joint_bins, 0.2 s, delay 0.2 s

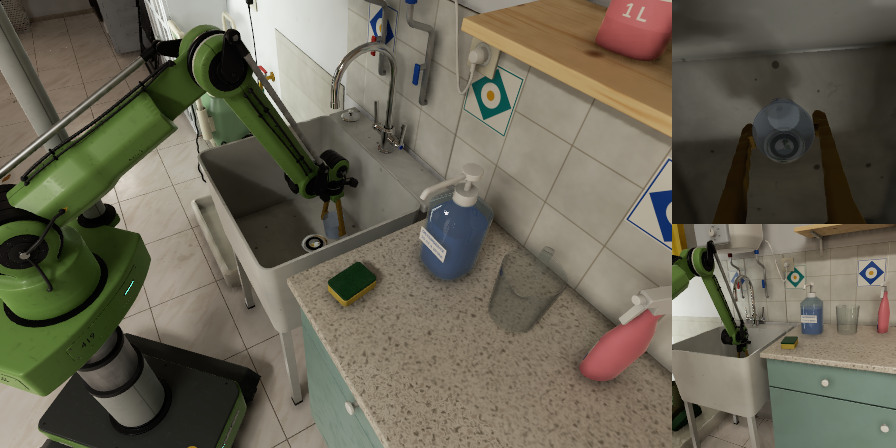R joints -55 67 153 -1 90 2, 490 626 64, 0 -1 -100, 80 -60 1, 86. Torso joints 261. Camera 774 -367 1112, -19 68 -71, 96 27 0

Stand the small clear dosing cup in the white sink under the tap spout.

128 129 128 128 128 128 204 128
